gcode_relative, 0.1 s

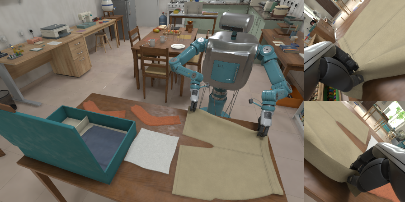R 645 -116 855, 11 1 -99, 98 16 11, 0, tips 14 44 122, 22 57 125, 3 56 124. L 687 286 849, 10 2 -99, -98 -16 -10, 2, tips 17 -40 123, 21 -57 125, 4 -57 125. Base. Camera 1548 43 1592, -70 -38 -60, -45 89 -2

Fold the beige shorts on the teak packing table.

T1 G91 G1 X-8.7 Y-1.7 Z2.8 A0.0 B-0.7 C0.0 S0.0
T2 G91 G1 X-8.0 Y-1.1 Z1.5 A0.1 B-0.8 C0.0 S0.5
